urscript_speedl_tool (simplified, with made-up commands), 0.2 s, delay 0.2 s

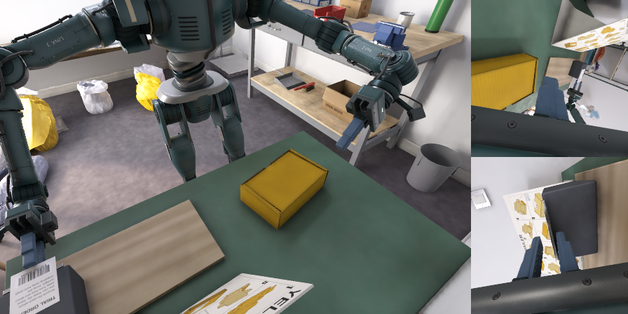R -405 491 233, 54 3 -84, -3 100 2, 21. L 236 362 443, -60 60 -53, -48 -80 -35, 0. Base. Camera 580, -1 67 74, 100 1 0

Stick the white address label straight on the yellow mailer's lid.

right: speedl(in_tool([0.000, 0.000, 0.000, 0.00, 0.00, 0.00]), a=5)
right: rq_move(255)
left: speedl(in_tool([0.000, 0.000, 0.000, 0.00, 0.00, 0.00]), a=5)
left: rq_move(255)
set_base([0.000, 0.000, 0.00])
